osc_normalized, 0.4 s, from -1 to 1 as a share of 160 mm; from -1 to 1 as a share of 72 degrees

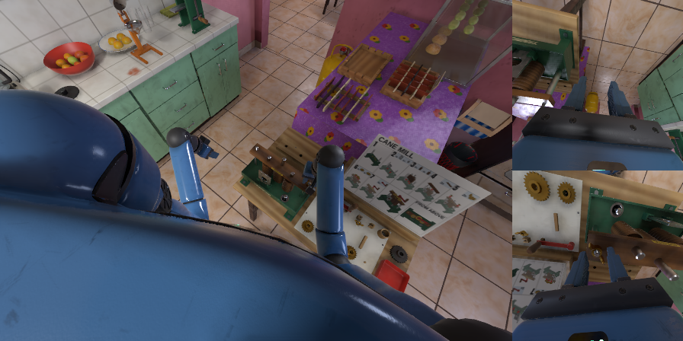R 458 -48 1031, 8 3 -100, -9 100 3, 36. L 422 396 1014, 41 -11 -90, 26 97 0, 41. Base. Camera 89 27 1731, 41 19 -89, 41 -91 0

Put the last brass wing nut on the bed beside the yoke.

[-0.117, -0.283, 0.186, 0.040, -0.093, -0.051, 0.16, 0.000, 0.000, 0.000, 0.000, 0.000, 0.000, 0.13, 0.000, 0.000, 0.000]
